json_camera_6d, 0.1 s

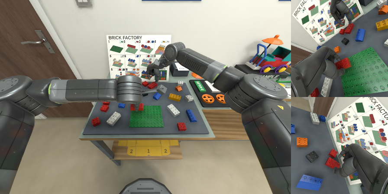R 46 -111 614, 0 70 72, -71 -50 49, 24, tips 15 20 124, 16 74 125, 6 44 74, -10 40 66, -21 39 60. L -45 43 484, 0 70 71, 15 71 -69, 15, tips 15 -27 124, 16 -68 125, 6 -45 63, -10 -43 56, -22 -42 50. Base. Head 0 34. Camera 436, 0 -70 -72
{"right": {"position": [0.046, -0.111, 0.614], "rotation": [-0.701, 0.511, -0.498, -0.713, -0.502, 0.489], "gripper": 0.024, "thumb": [0.015, 0.020, 0.124], "index": [0.016, 0.074, 0.125], "middle": [0.006, 0.044, 0.074], "ring": [-0.010, 0.040, 0.066], "little": [-0.021, 0.039, 0.060]}, "left": {"position": [-0.045, 0.043, 0.484], "rotation": [0.989, -0.106, 0.104, 0.149, 0.707, -0.692], "gripper": 0.015, "thumb": [0.015, -0.027, 0.124], "index": [0.016, -0.068, 0.125], "middle": [0.006, -0.045, 0.063], "ring": [-0.010, -0.043, 0.056], "little": [-0.022, -0.042, 0.050]}, "base": [0.000, 0.000, 0.000], "head": [-0.002, 0.595]}

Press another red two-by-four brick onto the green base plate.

{"right": {"position": [0.045, -0.111, 0.615], "rotation": [-0.701, 0.512, -0.497, -0.714, -0.501, 0.489], "gripper": 0.024, "thumb": [0.015, 0.019, 0.124], "index": [0.015, 0.074, 0.125], "middle": [0.006, 0.044, 0.075], "ring": [-0.010, 0.040, 0.067], "little": [-0.021, 0.039, 0.060]}, "left": {"position": [-0.045, 0.052, 0.493], "rotation": [0.989, -0.107, 0.104, 0.149, 0.707, -0.692], "gripper": 0.000, "thumb": [0.016, -0.039, 0.121], "index": [0.017, -0.056, 0.122], "middle": [0.006, -0.045, 0.062], "ring": [-0.010, -0.043, 0.055], "little": [-0.021, -0.041, 0.051]}, "base": [0.000, 0.000, 0.000], "head": [-0.003, 0.595]}
